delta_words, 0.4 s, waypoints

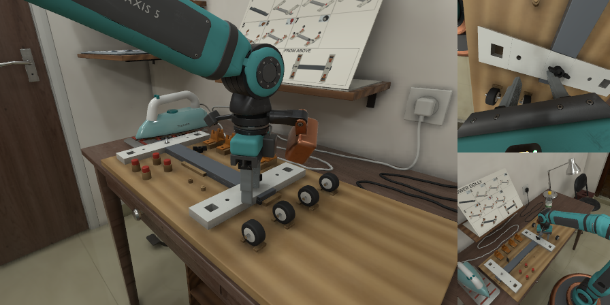R 38 267 458, 0 100 0, 31 0 95, 52. Camera 1084, -1 38 93, 100 2 0

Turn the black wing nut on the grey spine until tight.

R left 13 down 1 away 35 cw 1 close 1
